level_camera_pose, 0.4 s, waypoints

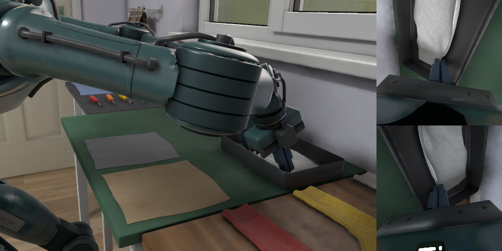R 220 303 651, 42 89 20, 79 -46 40, 2. L 159 299 777, 42 88 20, -79 47 -38, 3. Base. Camera 327, 1 32 95, 100 -3 0
R555576413542589520579454540002 L540575444542588520421547462003 B500500500

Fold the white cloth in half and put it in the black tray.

R554577412542589519579454540004 L539576444542588520421547461003
